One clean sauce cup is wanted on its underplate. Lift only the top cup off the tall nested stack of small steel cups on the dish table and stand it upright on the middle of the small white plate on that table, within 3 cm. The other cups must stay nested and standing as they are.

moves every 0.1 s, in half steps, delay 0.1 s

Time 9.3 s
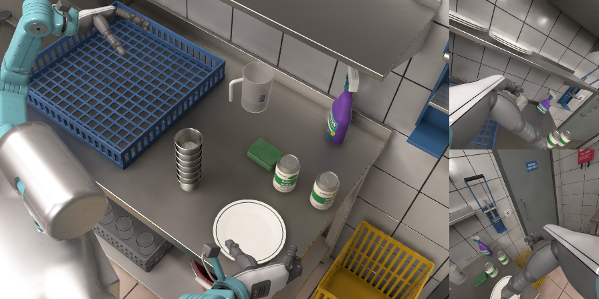C553 R524717360499554584599511494096t515488623i521606624m504606625e508737267 L449714497584540464462495408096t515512623i521394624m504394625e363758491

hold
L506508493501500502500
L515522481506502510500
L529540469510502517500
L541554455512502524500
L545562448513504526500e485448502
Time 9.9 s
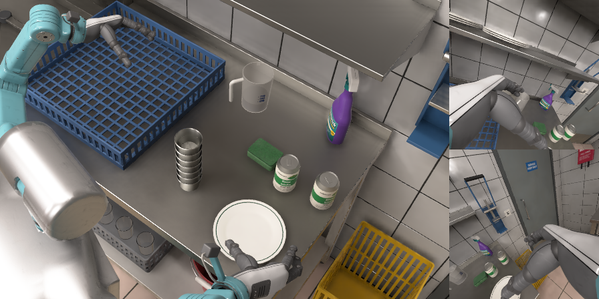C553 R524717360499554584599511494096t515488623i521606624m504606625e508737267 L454721493580550465462497408096t515512623i521394624m504394625e362756491

L545564448513504526500e516464511
L545564448513504526500e561496521
L548566447515504527500
L550568447515504529500
L549570449515504529500
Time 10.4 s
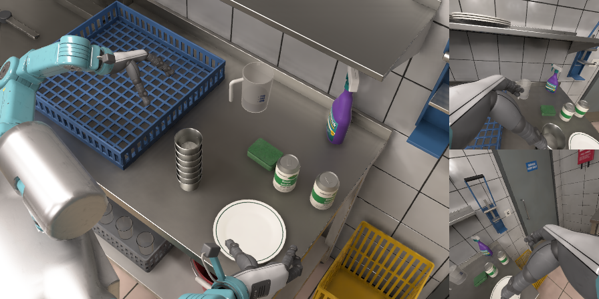C553 R524717360499554584599510494096t515488623i521606624m504606625e508737267 L467741477561574472459499409096t515512623i521394624m504394625e377752495

L546566454513504526500
L539556465513504522500
L530542475510502517500e548494501
L519530482506500510500e525488501
L511518491503500505500e510492501
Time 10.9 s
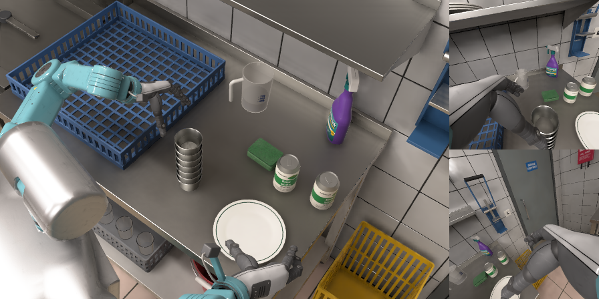C553 R524717360499554584599511494096t515488623i521606624m504606625e508737267 L475754469546586478457500410096t515512623i521394624m504394625e394753496

Le502492501
L500502500499500502500
hold
hold
hold
L512524495500502500500t500496501i500505501m500505500
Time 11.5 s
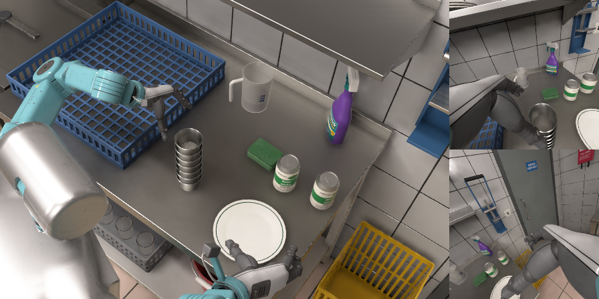C553 R524717360499554584599511494096t515488623i521606624m504606625e508738267 L476756469544587479457500410096t515512623i521394624m504394625e395752496

L525548490
L528556487i500504501m500505500
L525552490t500495501i500502501m500501500
L519540491t500498500i500501500m500501500
L512526493m500501500
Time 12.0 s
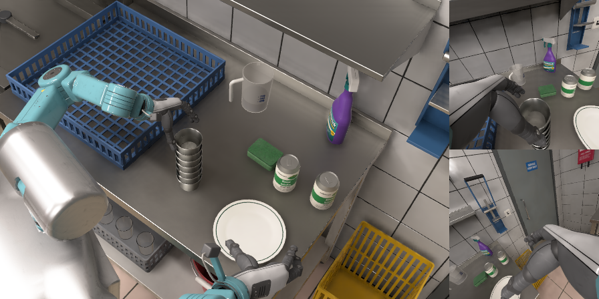C553 R524717360499554584599511494096t515488623i521606624m504606625e508738267 L481767466544587478456500410093t515507624i521399626m504399625e398758495

L507514496
hold
hold
hold
L502502501t500494500i500505500m500505500
hold
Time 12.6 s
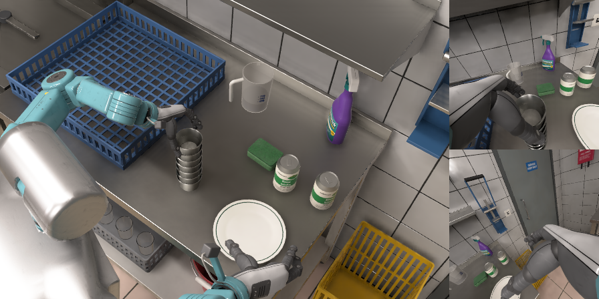C553 R524717360499554584599511494096t515488623i521606624m504606625e508738267 L483770465544587479456500410091t515506624i521400625m504400625e399760494

L502502501501500498500t500494500i500505500m500505500
Lt500495500i500504500m500505500
Lt499494500i500505500m500505500
Lt500494500i500505500m500505500
Lt500494500i500505500m500505500
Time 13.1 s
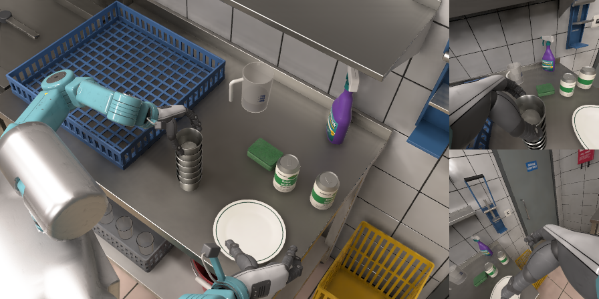C553 R524717360499554584599511494096t515488623i521606624m504606625e508738267 L484771465545587479456501410073t515496624i521409625m504408625e399760494

Lt500495500i500505500m500505500
Lt499500500i500505500m500505500
Lt500501500i500499500m500505500
Li500499500m500505500
Lm500505500
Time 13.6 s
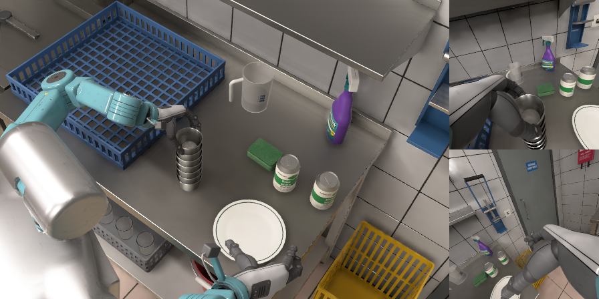C553 R524717360499554584599511494096t515488623i521606624m504606625e508738267 L484771466545587479456500410066t515495624i521412625m504416625e399760494

Lt500499500m499500500
Lt500494500i500503500m500501500
L499492498t500490500i500506500
L499484498t500488500i500507500m500504499
L500474500e508480502
L501466502t501489500i500508500m500506499
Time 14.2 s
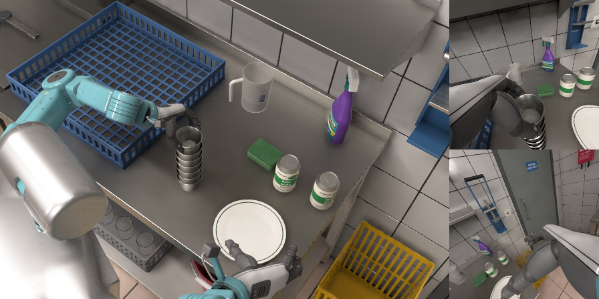C553 R524717360499554584599511494096t515488623i521606624m504606625e508738267 L483769465545587479456500410063t515492624i521412625m504416625e399760494

L499464502
L500468500
L500480500
hold
hold
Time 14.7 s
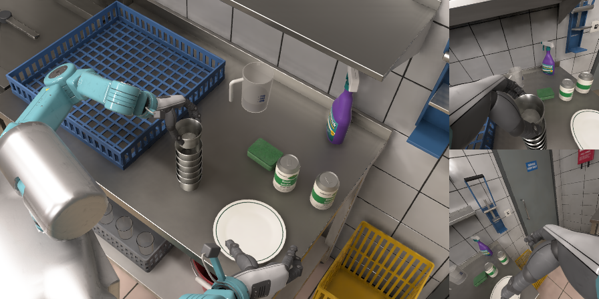C553 R524717360499554584599511494096t515488623i521606624m504606625e508737267 L483761465545587479456500410062t515492624i521413625m504417625e402755494

hold
L511498489500498500500
L525496476
L542498462500498500500e560480485
L555504451500496500500e566464485
L564514441500496500500e580468474
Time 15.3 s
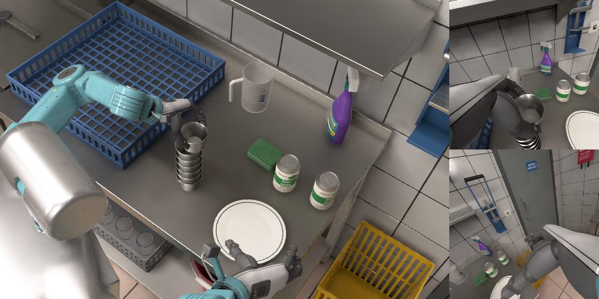C553 R524717360499554584599511494096t515488623i521606624m504606625e508737267 L488761461545587479458500409062t515492624i521413625m504417625e410754493

L570528432500496500500e584478465
L572540433500494500500e582486458
L569548436500494500500e575502454
L564558439500496500500e568522450
L561566442500496500500e560532446
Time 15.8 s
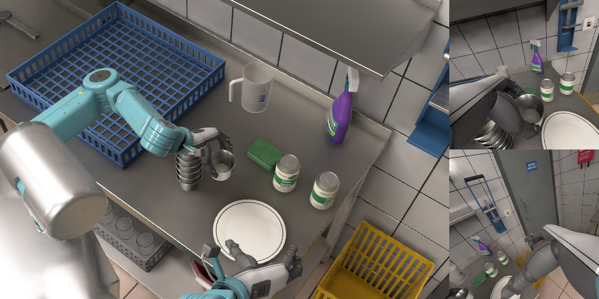C553 R524717360499554584599511494096t515488623i521606624m504606625e508737267 L507769444545587482462500407062t515492624i521413625m504417625e431748483

L558572447501494498500e552536446
L553576450e543540448
L548584455498496499500e537540450
L542588462498494499500e530540450
L528584472e517540461
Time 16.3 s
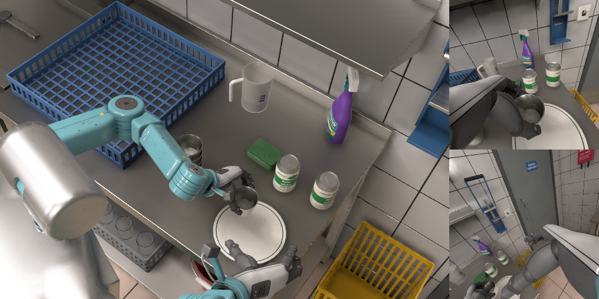C553 R524717360499554584599511494096t515488623i521606624m504606625e508737267 L522789430546587483466500406062t515492624i521413625m504417625e445758469

L517572482500498500500e507536473
L508556492500498500500e502528484
L503538497
L500520500
L500506500
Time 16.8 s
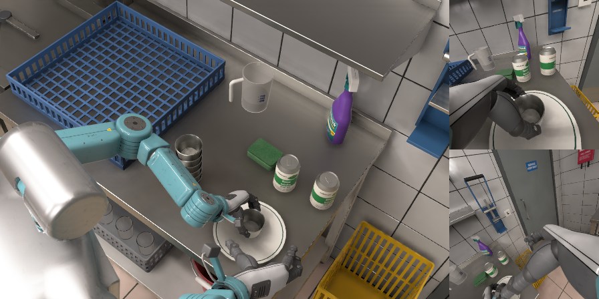C553 R524717360499554584599511494096t515488623i521606624m504606625e508738267 L527807425546587485469500405062t515492624i521413625m504417625e448766462

hold
L500500500
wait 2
L500502500
L500506500
L500508500t499489500i499508500m501505500
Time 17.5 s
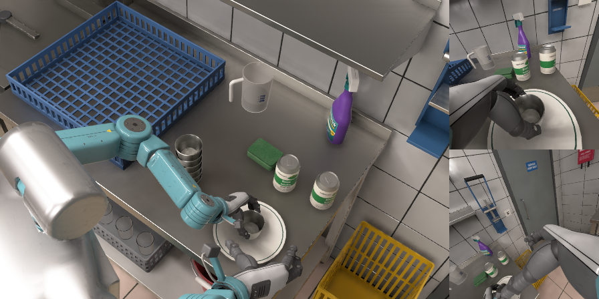C553 R524717360499554584599511494096t515488623i521606624m504606625e508738267 L527808425546587485469500405062t515492624i521413625m504417625e447767462

L500510500
L500510500
L500510500500502500500
L500508500
L498506499500500500500
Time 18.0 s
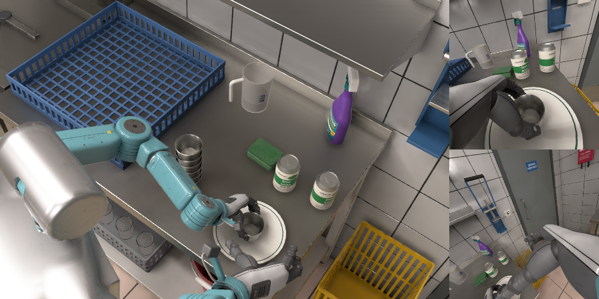C553 R524717360499554584599511494096t515488623i521606624m504606625e508738267 L527810425547587484468500405063t514493624i521413625m505417626e447768461

L500500500t501488500i499507500
hold
hold
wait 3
L498500499t501493500i500504500m500503499
L498498501t500499500i500501500m500501500
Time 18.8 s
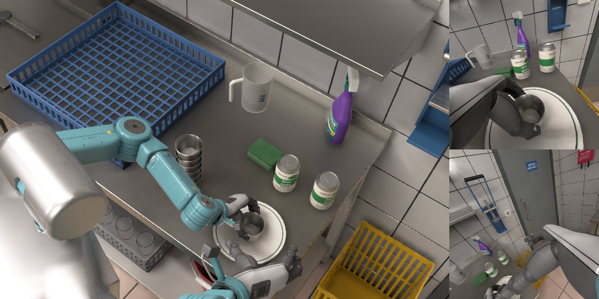C553 R524717360499554584599511494096t515488623i521606624m504606625e508738267 L527810425547587485468500405062t514493624i521413625m505417626e447768461

Lt500501500i500499500m500499500
Lt500501500i500498500m500498500
Lt500502500i500498500m500498500
Lt500502500i500497500m500497500
L500496500t500507500i500493500m500490500
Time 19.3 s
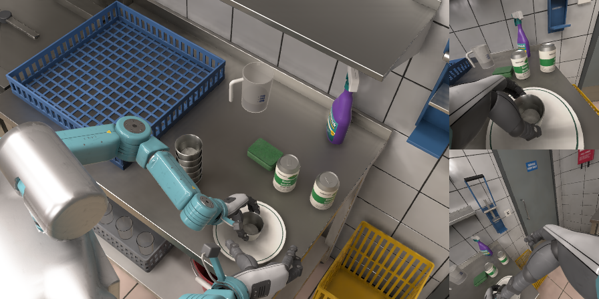C553 R524717360499554584599511494096t515488623i521606624m504606625e508738267 L527810425546587484468500405067t514495624i521411625m505415626e447768462

L500492500t500512500i500488500m500485500
L496482501t501515499i500489500m500482500
L491468504t501511498i500493499
L486444505i500495499
L482426505e501464519
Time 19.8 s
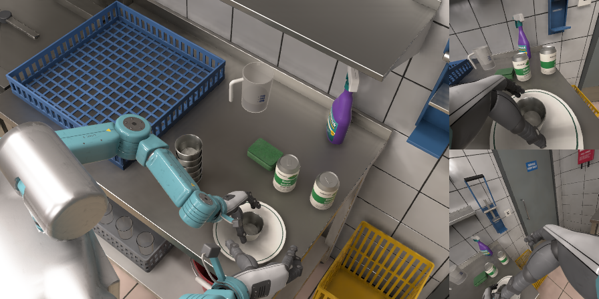C553 R524717360499554584599511494096t515488623i521606624m504606625e508738267 L526806426547587484468500405096t515510624i521397625m504396626e447767463

L482424505t500501500e501460519
L484432506
L488452505
L493470502
L498486501
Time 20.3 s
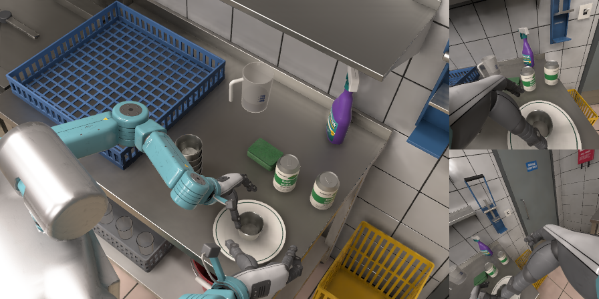C553 R524717360499554584599511494096t515488623i521606624m504606625e508738267 L521787427547587485468500405096t515512623i521396625m504394626e447758467

L498494499
hold
L500500500
hold
hold
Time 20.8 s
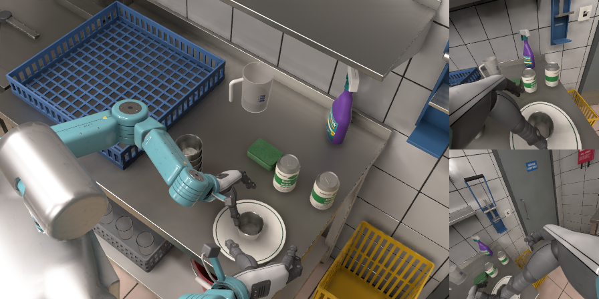C553 R524717360499554584599511494096t515488623i521606624m504606625e508738267 L521786427547587484468500405096t515512623i521396625m504394626e447758467

hold
hold
hold
hold
hold
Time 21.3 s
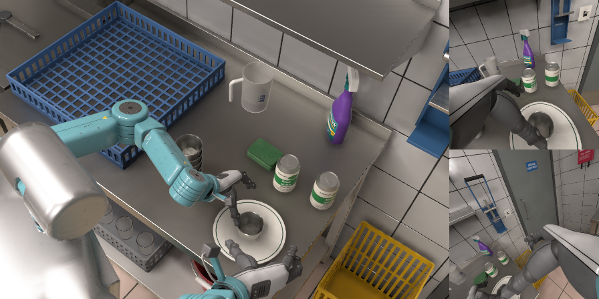C553 R524717360499554584599511494096t515488623i521606624m504606625e508738267 L521786427547587485468500405096t515512623i521396625m504394626e447758467

done
